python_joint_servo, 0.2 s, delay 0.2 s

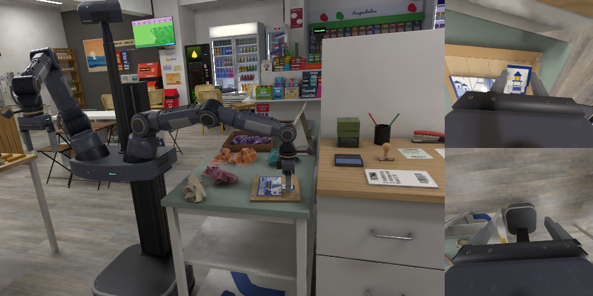R joints -46 35 -18 83 -7 74 33, 446 5 306, 0 0 -100, 0 -100 0, 110. L joints 82 61 -28 27 26 74 4, 75 834 50, 0 0 -100, 99 15 0, 49. Torso joints 558. Base. Camera 1246 989 576, -90 -33 -28, -32 94 -8
right.servo_j([-0.810, 0.617, -0.311, 1.445, -0.125, 1.288, 0.583])
right.gripper.move(0.110)
left.servo_j([1.438, 1.071, -0.488, 0.474, 0.461, 1.296, 0.063])
left.gripper.move(0.049)
torso.move(0.558)
base.move(0.000, 0.000, 0.000)

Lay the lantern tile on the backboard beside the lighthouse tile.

left.servo_j([1.442, 1.108, -0.482, 0.463, 0.463, 1.267, 0.065])
left.gripper.move(0.043)
